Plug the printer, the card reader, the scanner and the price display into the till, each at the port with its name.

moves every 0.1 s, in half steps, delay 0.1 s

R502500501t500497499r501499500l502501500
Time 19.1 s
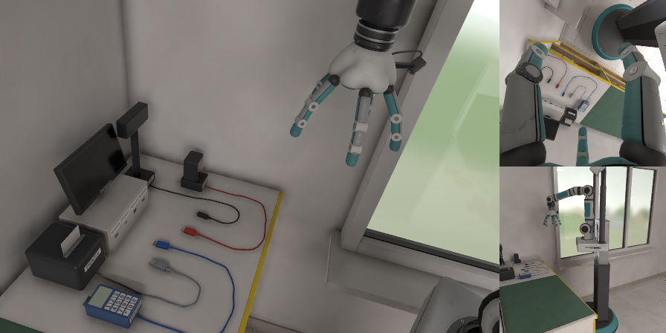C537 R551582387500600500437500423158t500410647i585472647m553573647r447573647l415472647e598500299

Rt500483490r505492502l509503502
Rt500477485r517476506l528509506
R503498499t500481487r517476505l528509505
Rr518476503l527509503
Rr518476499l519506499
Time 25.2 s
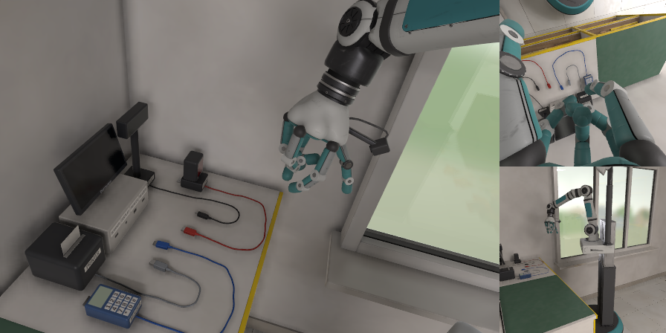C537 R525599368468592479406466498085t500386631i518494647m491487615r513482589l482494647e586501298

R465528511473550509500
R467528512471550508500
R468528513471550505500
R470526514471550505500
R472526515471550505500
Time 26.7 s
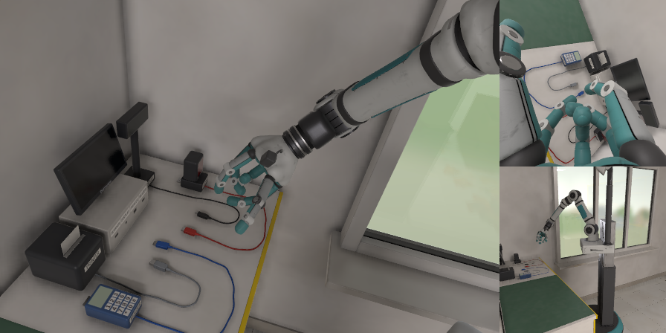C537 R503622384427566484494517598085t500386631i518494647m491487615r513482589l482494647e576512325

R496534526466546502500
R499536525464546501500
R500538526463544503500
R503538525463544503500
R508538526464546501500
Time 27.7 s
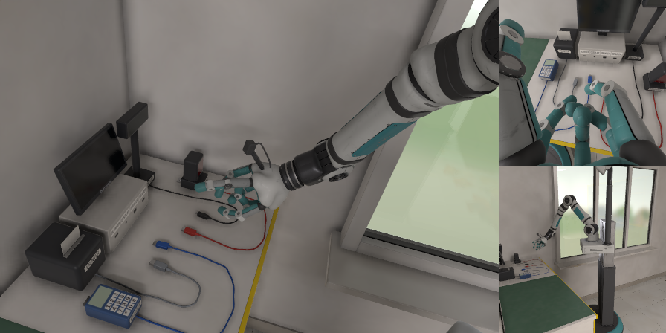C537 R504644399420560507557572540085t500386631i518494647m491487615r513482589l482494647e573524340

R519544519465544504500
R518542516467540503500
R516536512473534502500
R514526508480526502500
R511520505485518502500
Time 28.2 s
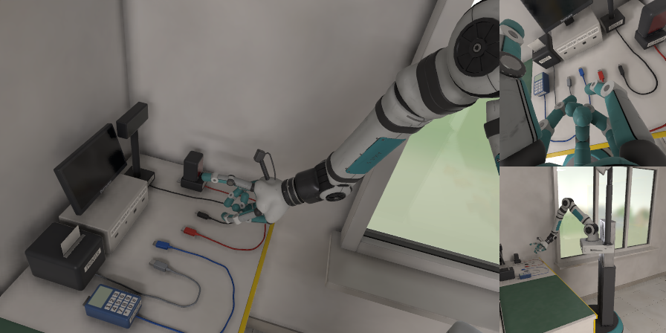C537 R508655404423561517561579495085t500386631i518494647m491487615r513482589l482494647e572529346

R508512502490512501500
R504506500496508500500
R503502499497504501500
hold
hold
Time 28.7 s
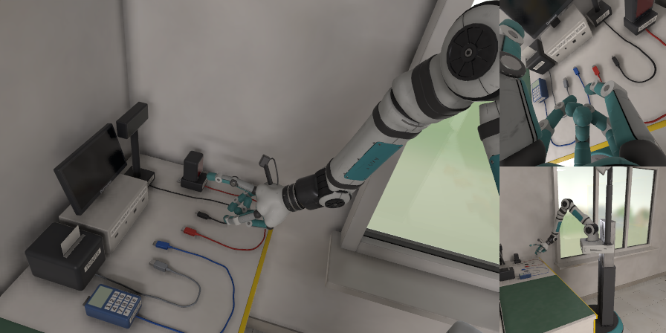C537 R509658405424562519560579484085t500386631i518494647m491487615r513482589l482494647e572530347

hold
hold
hold
R500496496
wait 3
R485514512501502498500
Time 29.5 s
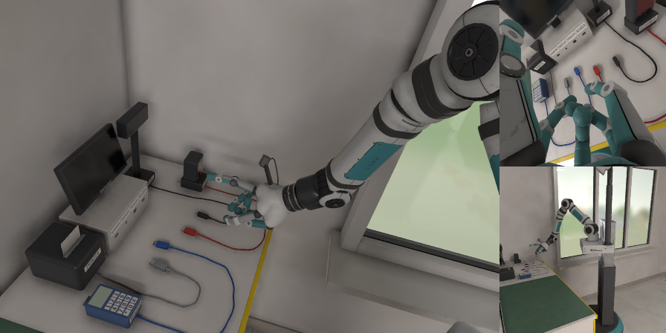C537 R509658404424562519560579484085t500386631i518494647m491487615r513482589l482494647e572530346

R470532526501504498500
R454548540500506500500
R449556548500506500500
R451560545501506498500
R459558536501506498500
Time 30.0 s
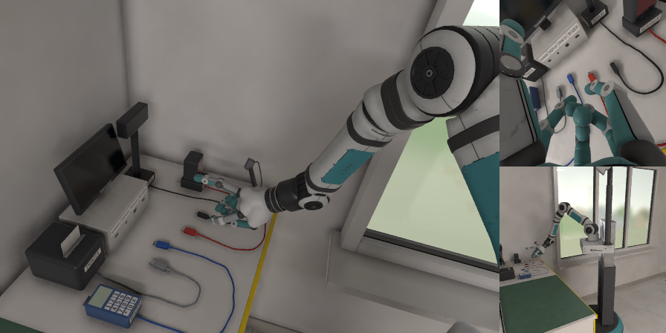C537 R499670414425562522560578482086t500386631i518494647m491487615r513482589l482494647e564543354

R475548522
R488534509
R496520502
R498512499
hold
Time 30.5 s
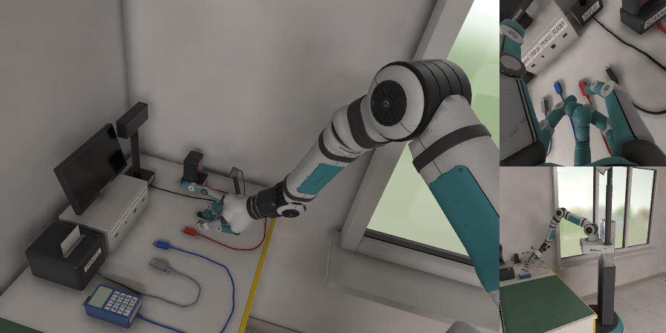C537 R494680418426563524560578481086t500386631i518494647m491487615r513482589l482494647e561552357

hold
hold
hold
R493512496
R485528491
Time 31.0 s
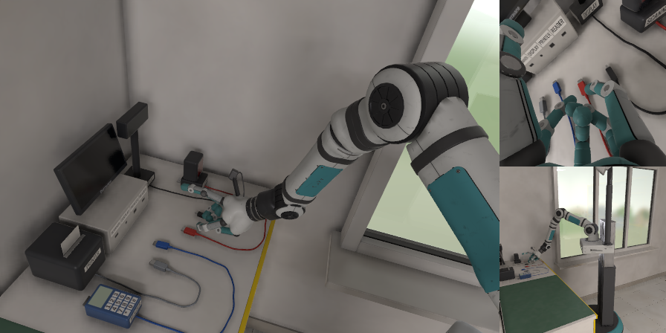C537 R493681418426563524560578481086t500386631i518494647m491487615r513482589l482494647e560552357

R485538491500502500500
R491538492
R499532494
R501522498500500500500
R501516498
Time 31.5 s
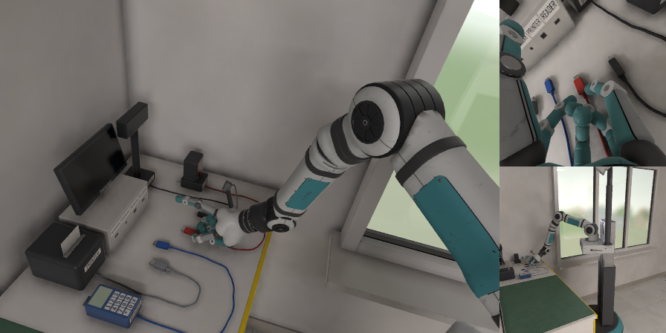C537 R490691417426563524560578480086t500386631i518494647m491487615r513482589l482494647e557561360

R501508498
R501504498
Rl500501500
Ri500503499l500503500
Ri500505499l500504500
Ri500506499l500505500
R501498498i500507499l500506500
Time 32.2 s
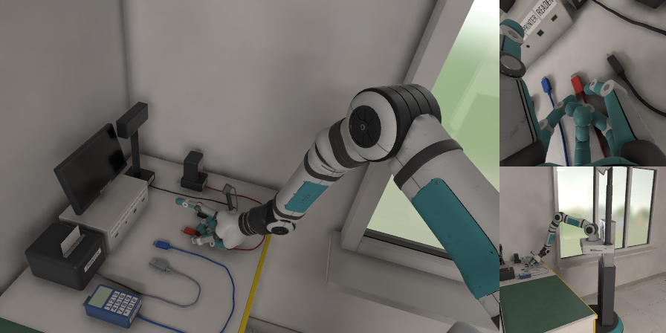C537 R490692417426563524559578481086t500386631i517493647m491487615r513482589l483494646e557562360

R502494497
R502496497i500499500l500499500
Ri500496501
Ri499493501l500495499
Ri500498501l500498500
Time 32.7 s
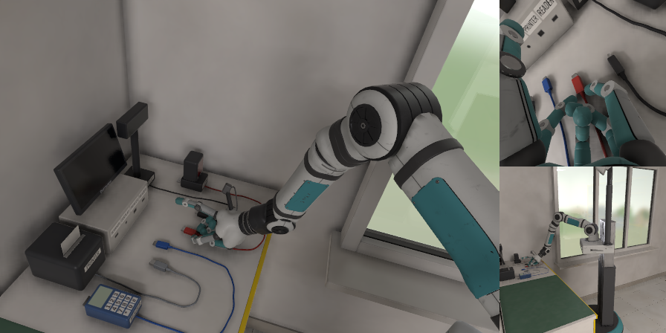C537 R490691417426563524560578480086t500386631i517494647m491487615r513482589l483494647e557561360

Ri500501500l499500500
hold
Ri500502499l500502500
Rl500501500
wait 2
Ri494502500l506502500
hold
Ri494502500l506502500
Ri493502498l507502498
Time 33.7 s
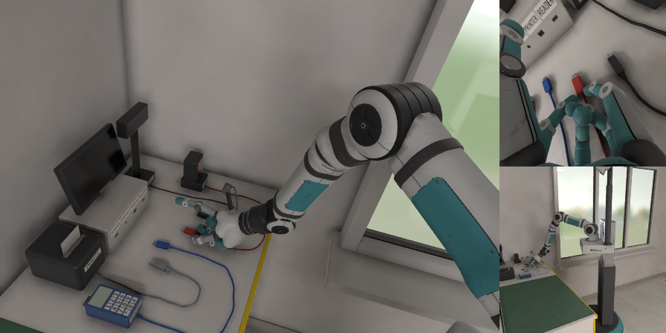C537 R490691417426563524560578480086t500386631i513496647m491487615r513482589l487496647e557561360

Ri493502498l507503498
Ri493503498l508503497
Rl508503497
Ri491503496l509503496
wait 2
R499478497l509502495
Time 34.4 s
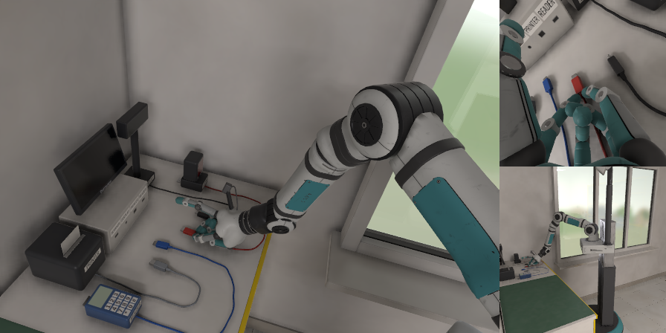C537 R490691417426563524560578481086t500386631i510497648m491487615r513482589l489497648e557561360

R496456495
R477446484501498498500
R459454468499496497500
R440472453499496497500
R429488447499496497500
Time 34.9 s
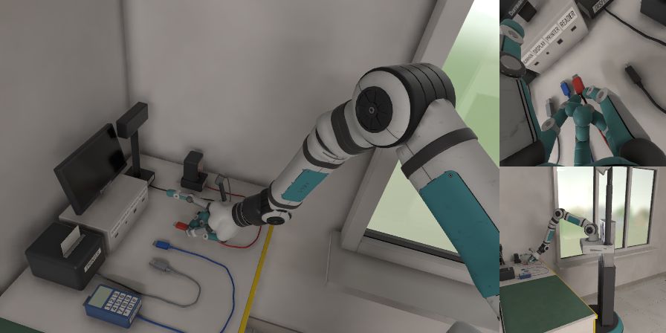C537 R484681412427564523561577481086t500386631i511499648m491487615r513482589l489498648e555553355

R424496444498494499500
R427498448498494499500
R431500460
R436500475500498500500
R450500490500498500500
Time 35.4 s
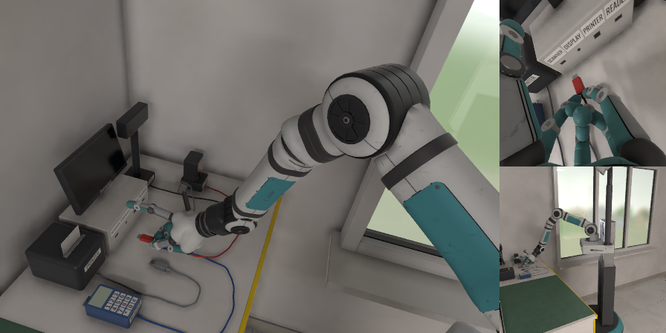C537 R464681399427565520563576483086t500386631i511499648m491487615r513482589l489498648e543552347

R465500500
R479500504
R491500504
R497498501
hold
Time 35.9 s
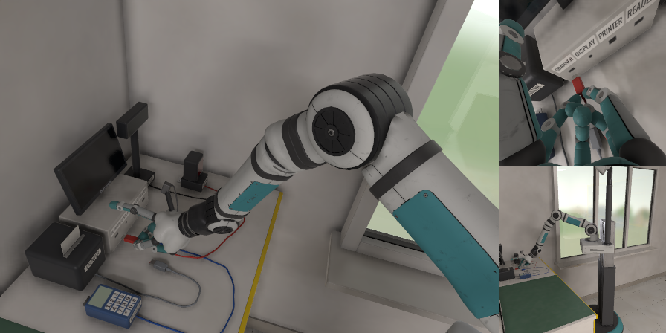C537 R457682399427565519563576483086t500386631i511499648m491487615r513482589l489498648e539555345

hold
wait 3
R503498502
hold
hold
hold
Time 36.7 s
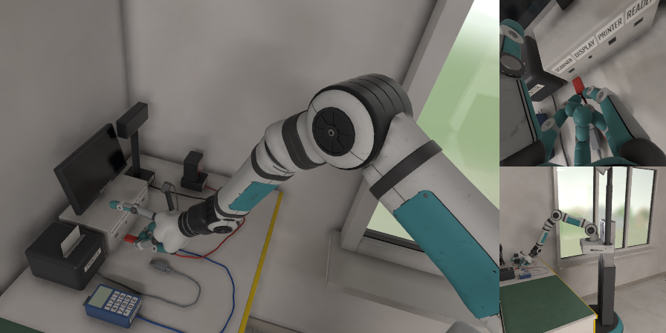C537 R457681399427565519563576483086t500386631i511499648m491487615r513482589l489498648e539555345

R496496500
R488496500500502500500
R487498502
R492498502
R494498501
R496498500
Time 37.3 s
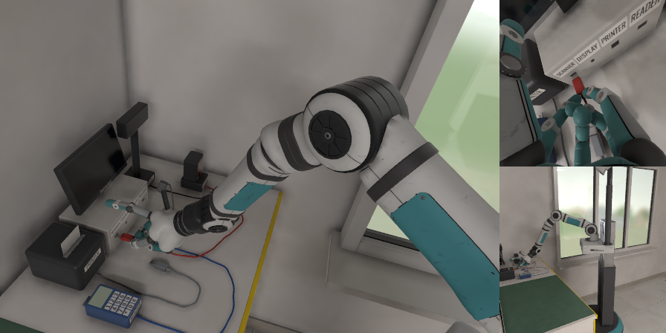C537 R454681400427565520563576483086t500386631i511499648m491487615r513482589l489498648e538556345

R496498500
R494498501
R492498502
R490498501
R487496502
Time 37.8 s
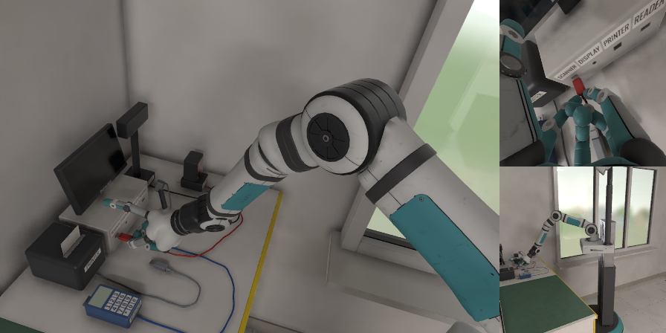C537 R452681400427566520563576483086t500386631i511501647m491487615r513482589l489501647e537557345

R487496502
R489496503502500501500
Ri492495497l508496497
hold
Rl508495497
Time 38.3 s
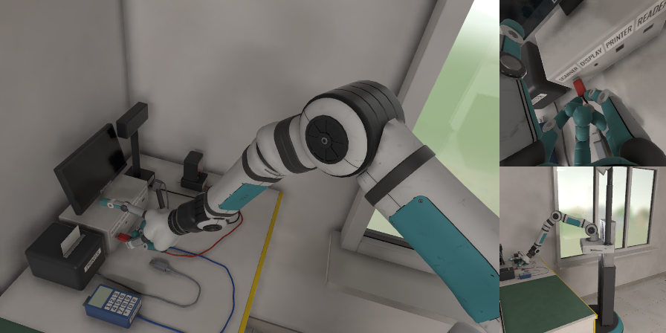C537 R451681400427566520563575483086t500386631i511504647m491487615r513482589l489503647e537557344

hold
R492494502
R489492503
R486492503
R483492504
R481492505
R478492505
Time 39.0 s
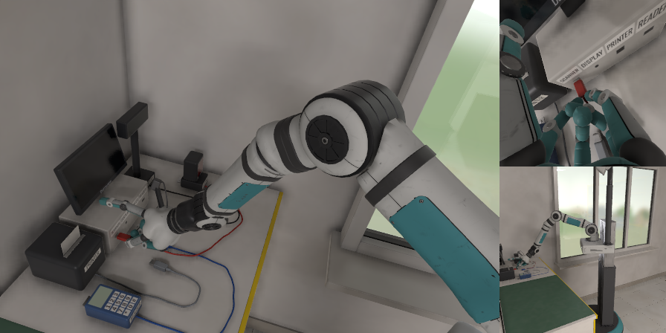C537 R451681401427566520564575483086t500386631i511505647m491487615r513482589l489504646e537557344

hold
hold
hold
hold
R498500499
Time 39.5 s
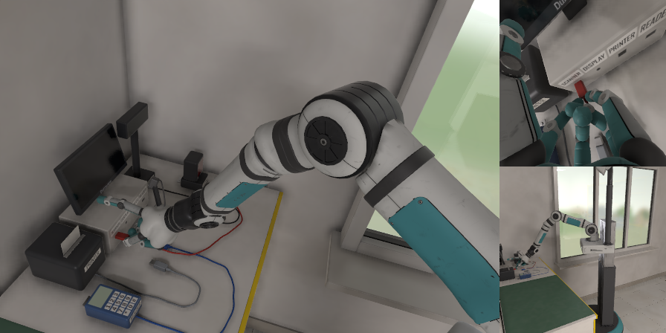C537 R449680401428566520564575483086t500386631i511506646m491487615r513482589l489505646e536557344

R507504497
R510506495
R510504495
R509500496
hold
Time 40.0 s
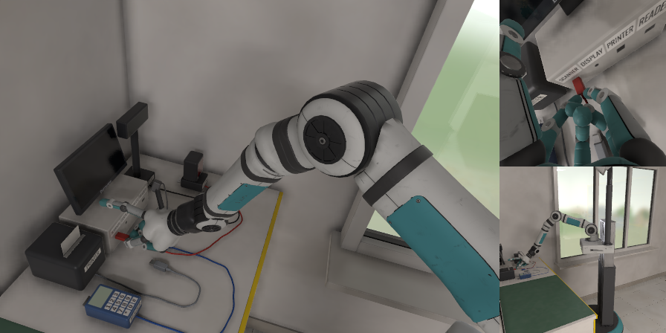C537 R451682400427565520563576483086t500386631i511500648m491487615r513482589l490498647e537557344

Ri492499496l506500497
Ri493499497l506500497
Ri505498500l494498500
Ri506499500
Ri507500500l494499500
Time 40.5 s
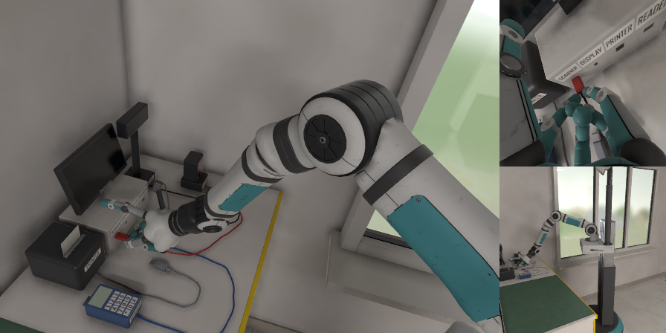C537 R451682400427565520563576483086t500386631i511497648m491487615r513482589l490497647e537557345

Ri505499500l494499500
Ri502498499l497499500
Ri500498499
Ri500498499
hold
hold
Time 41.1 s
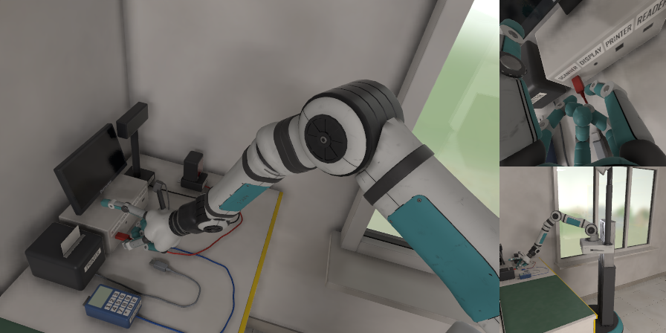C537 R452682400427565520563576483086t500386631i517495647m491487615r513482589l483495647e537557345

hold
R513474498
R531452500500498500500
R563456508501496503500
R590480518501494503500
R601502527501492503500
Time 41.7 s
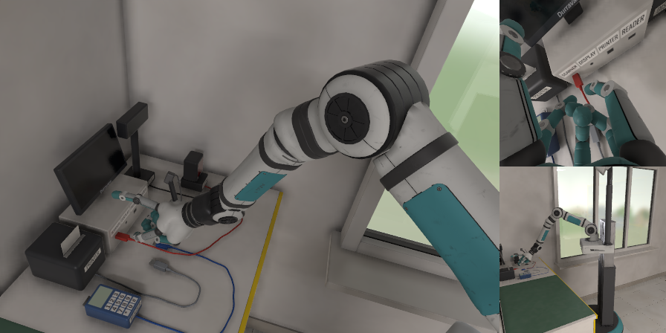C537 R463674402426564519563577485086t500386631i517494647m491487615r513482589l483495647e545549346

R594514527500492504500
R564526518499494502500
R532530508500496500500
R511524502
R503514499
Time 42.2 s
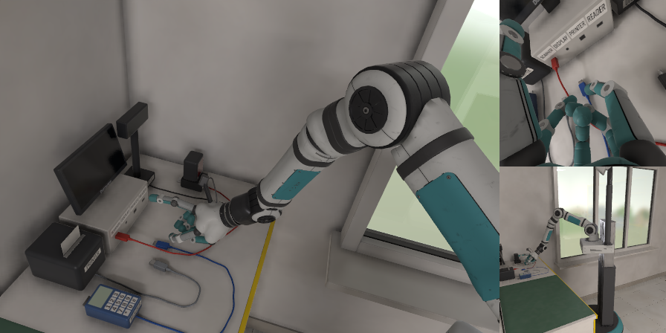C537 R478681406424563515562577488086t500386631i517494647m491487615r513482589l483495647e552552353

R500504500
hold
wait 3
R499498497
hold
hold
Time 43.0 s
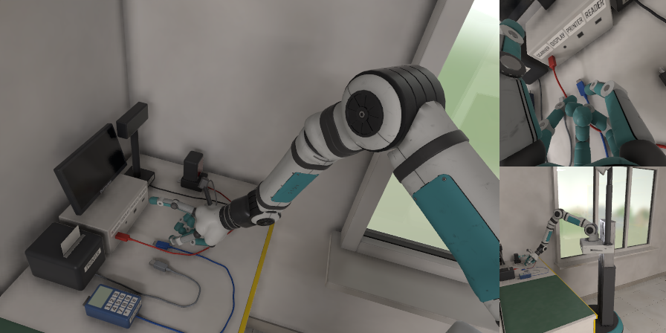C537 R477681406424563515562577488086t500386631i517494647m491487615r513482589l483495647e551553353

hold
R498514496
R493528493501500503500
R491534495
R495530497
R497524493500500500500
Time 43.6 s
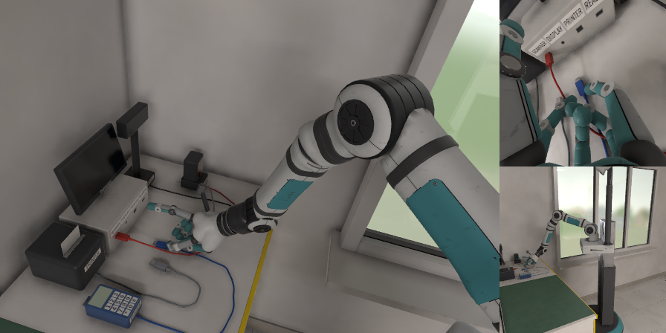C537 R476687405423562515561578488086t500386631i517494647m491487615r513482589l483495647e549559355

R497516489
R496510491
R498506492
hold
R501500498
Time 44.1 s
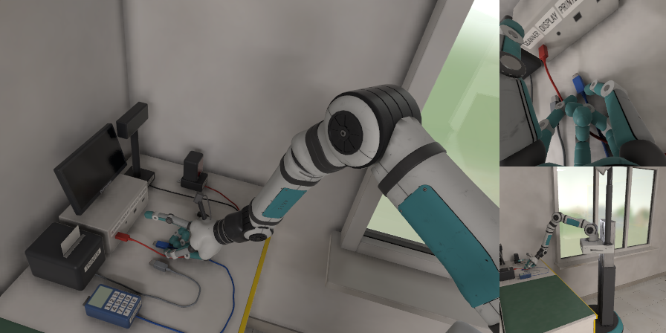C537 R475691404423563515561578488086t500386631i517494647m491487615r513482589l483494647e548561355

hold
hold
Ri494502500l506502500
hold
Ri494502499l506502499
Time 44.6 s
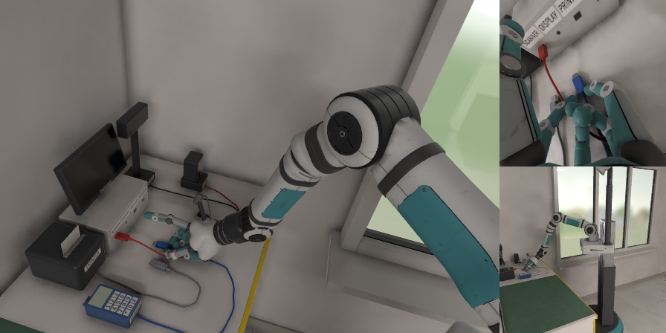C537 R475691403423563515561578488086t500386631i514495647m491487615r513482589l486495648e548561355

Ri494502499l507503498
Ri494502499l507503498
Ri494502499l506503499
Ri493502498l508504497
Ri492503497
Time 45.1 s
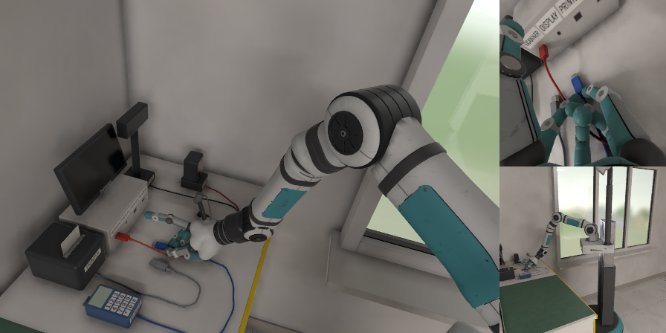C537 R475691403423562515561578488086t500386631i511497648m491487615r513482589l490497648e548561355

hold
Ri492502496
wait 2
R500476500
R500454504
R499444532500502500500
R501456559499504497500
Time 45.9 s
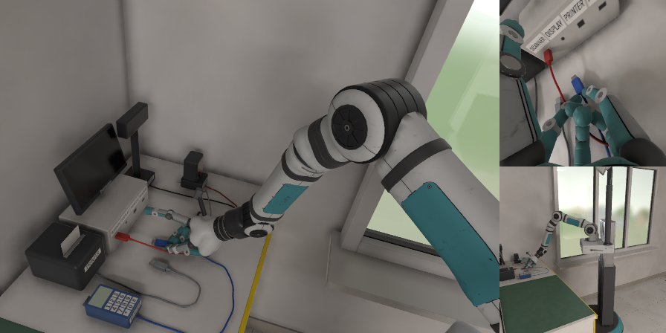C537 R474685405423563515561578488086t500386631i510498648m491487615r513482589l490500648e549556354

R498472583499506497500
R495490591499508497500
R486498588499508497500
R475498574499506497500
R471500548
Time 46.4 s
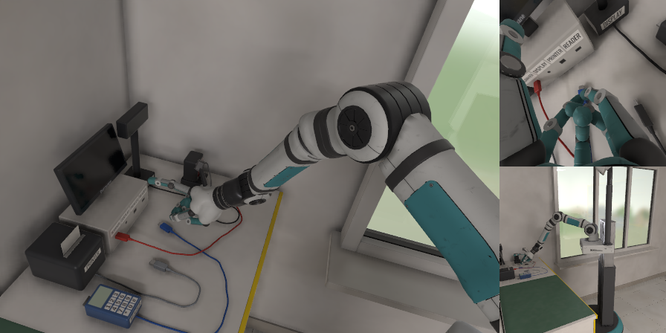C537 R472681427426565519563576484086t500386631i506498646m491487615r513482589l493500646e551564358

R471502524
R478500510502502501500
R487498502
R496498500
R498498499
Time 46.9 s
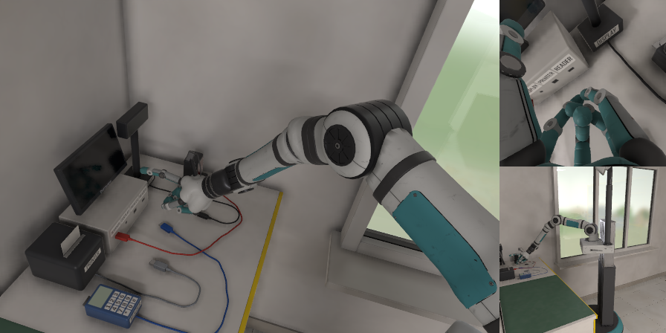C537 R466681432427565520563576483086t500386631i506498646m491487615r513482589l493500646e549568358

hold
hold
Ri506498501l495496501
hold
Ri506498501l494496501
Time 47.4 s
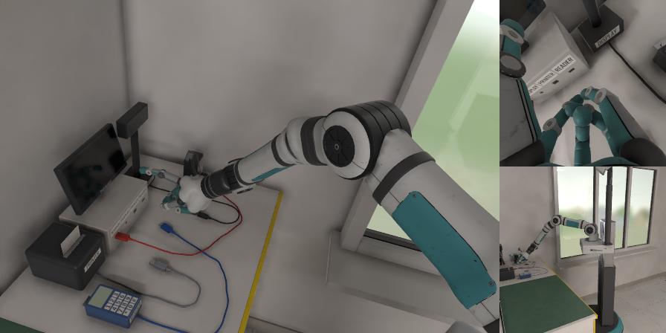C537 R466681433427565520563576483086t500386631i510497647m491487615r513482589l491498646e549569358

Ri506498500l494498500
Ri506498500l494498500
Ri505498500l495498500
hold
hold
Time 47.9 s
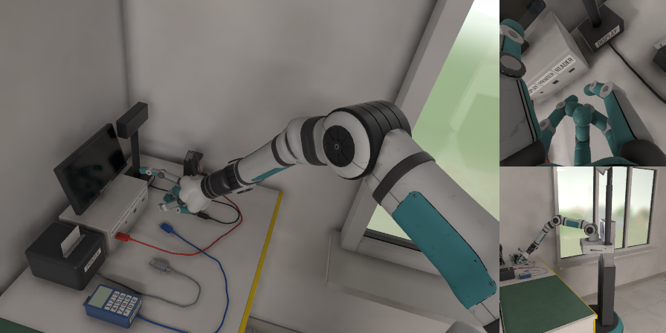C537 R466681433427565520563576483086t500386631i517494647m491487615r513482589l483494647e549569358

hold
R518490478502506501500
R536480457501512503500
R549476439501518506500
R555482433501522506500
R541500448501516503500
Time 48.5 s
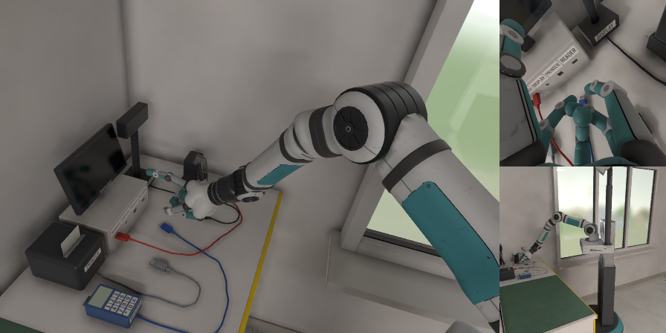C537 R472678425427563526559578479086t500386631i518494647m491487615r513482589l483494647e550558355

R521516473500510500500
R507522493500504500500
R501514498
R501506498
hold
